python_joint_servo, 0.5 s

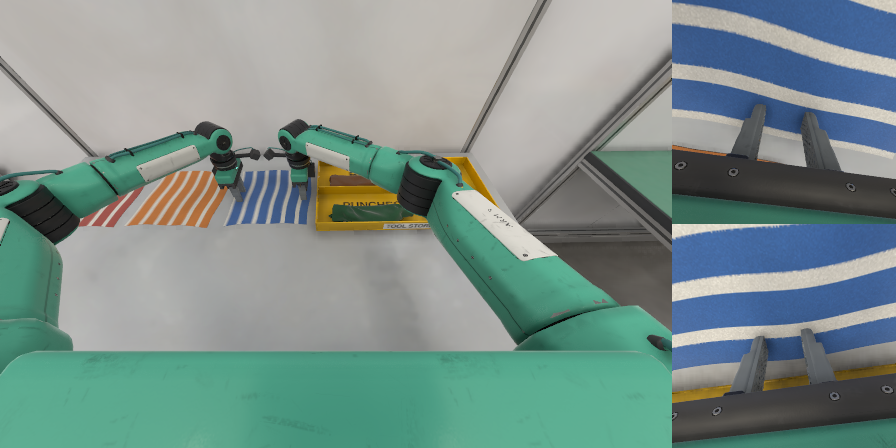R joints 79 -7 -87 47 78 -86 -37, 690 112 814, 0 0 -100, 100 3 0, 34. L joints 78 45 -87 78 83 -82 -53, 683 328 814, 0 -1 -100, -100 -5 0, 36. Torso joints 572. Base. Head 0 52. Camera 131 2 1356, 61 0 -79, 0 -100 0
right.servo_j([1.372, -0.128, -1.512, 0.823, 1.369, -1.494, -0.651])
right.gripper.move(0.034)
left.servo_j([1.367, 0.779, -1.523, 1.367, 1.448, -1.438, -0.928])
left.gripper.move(0.036)
torso.move(0.572)
base.move(0.000, 0.000, 0.000)
head.move(0.000, 0.906)

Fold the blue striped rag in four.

right.servo_j([1.370, -0.131, -1.513, 0.816, 1.369, -1.493, -0.655])
right.gripper.move(0.030)
left.servo_j([1.366, 0.777, -1.523, 1.365, 1.448, -1.438, -0.929])
left.gripper.move(0.028)
head.move(0.001, 0.906)
